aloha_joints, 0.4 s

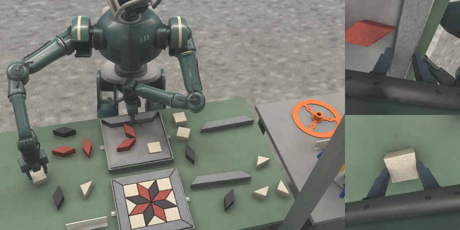R joints 84 52 -110 68 -83 66 -11, 526 -407 44, 0 1 -100, -44 90 1, 57. L joints 62 13 -100 124 -122 93 33, 219 -3 46, 1 0 -100, -99 -17 -1, 44. Torso joints 424. Base. Camera 1531 1 1584, -65 10 -76, 8 100 6
[1.079, 0.226, -1.746, 2.165, -2.129, 1.622, 0.571, 0.40, 1.468, 0.907, -1.912, 1.181, -1.457, 1.149, -0.191, 0.52, 0.424, 0.000, 0.000, 0.000]

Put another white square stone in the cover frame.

[1.116, 0.253, -1.672, 2.233, -2.054, 1.680, 0.640, 0.61, 1.554, 0.953, -1.895, 1.267, -1.469, 1.238, -0.152, 0.42, 0.424, 0.000, 0.000, 0.000]
